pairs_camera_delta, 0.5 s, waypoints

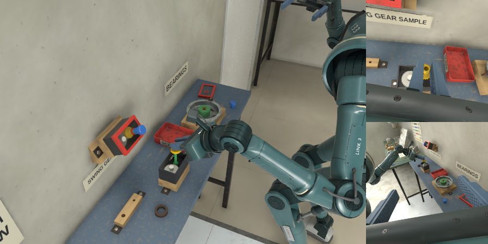R 403 -385 1067, -71 61 -34, -69 -52 51, 110. L -16 62 861, -66 14 74, 58 -53 62, 13. Camera 1530, 0 -77 -64

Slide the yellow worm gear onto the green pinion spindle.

L: position x=-2 y=+7 z=+7 grip=-12
